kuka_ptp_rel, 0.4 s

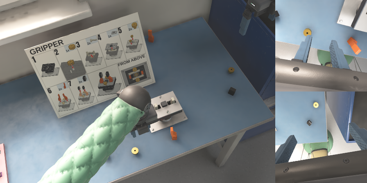R joints 109 52 -91 115 -74 97 -115, 668 -212 288, 0 0 -100, 0 -100 0, 110. L joints 108 62 -109 128 95 -82 57, 603 275 116, 1 -1 -100, -13 -99 1, 38. Torso joints 519. Camera 257 396 969, 49 -19 -85, -48 -87 -8

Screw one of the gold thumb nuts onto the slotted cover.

L: PTP_REL {A1 -3.74, A2 4.50, A3 -1.82, A4 1.22, A5 -4.89, A6 2.08, A7 22.51}
